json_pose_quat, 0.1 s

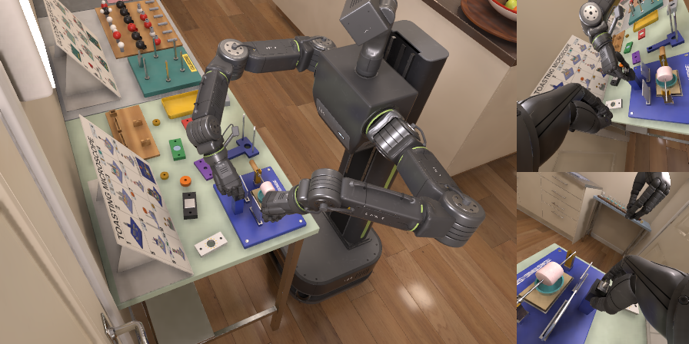R 494 111 110, -26 0 -97, 0 100 0, 13, tips 13 21 105, 13 56 106, 5 37 53, -9 36 47, -18 35 43. L 472 280 201, 0 0 -100, -67 74 0, 0, tips 12 -35 104, 20 -42 105, 5 -42 105, -8 -35 51, -18 -34 46. Base. Camera 803 759 1046, -32 -56 -76, -90 43 6
{"right": {"position": [0.494, 0.111, 0.110], "rotation": [0.130, 0.000, -0.992, -0.002], "gripper": 0.013, "thumb": [0.013, 0.021, 0.105], "index": [0.013, 0.056, 0.106], "middle": [0.005, 0.037, 0.053], "ring": [-0.009, 0.036, 0.047], "little": [-0.018, 0.035, 0.043]}, "left": {"position": [0.472, 0.280, 0.201], "rotation": [0.001, -0.357, 0.934, -0.002], "gripper": 0.000, "thumb": [0.012, -0.035, 0.104], "index": [0.020, -0.042, 0.105], "middle": [0.005, -0.042, 0.105], "ring": [-0.008, -0.035, 0.051], "little": [-0.018, -0.034, 0.046]}, "base": [0.000, 0.000, 0.000]}

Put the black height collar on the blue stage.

{"right": {"gripper": 0.015, "thumb": [0.013, 0.020, 0.105], "index": [0.013, 0.058, 0.106], "middle": [0.005, 0.037, 0.054], "ring": [-0.009, 0.036, 0.046]}, "left": {"position": [0.472, 0.279, 0.201], "thumb": [0.013, -0.039, 0.103], "index": [0.019, -0.039, 0.104], "middle": [0.005, -0.040, 0.104], "little": [-0.017, -0.034, 0.046]}}
